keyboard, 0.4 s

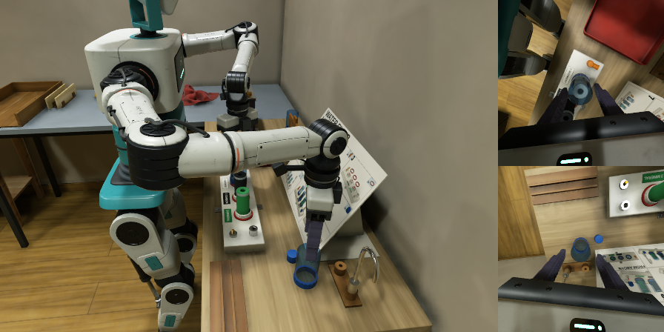R 142 517 521, -1 100 0, 15 0 99, 76. L -33 526 902, 0 100 0, 76 0 65, 66. Base. Camera 648, 0 52 85, 100 0 0

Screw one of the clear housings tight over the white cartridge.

L> q48
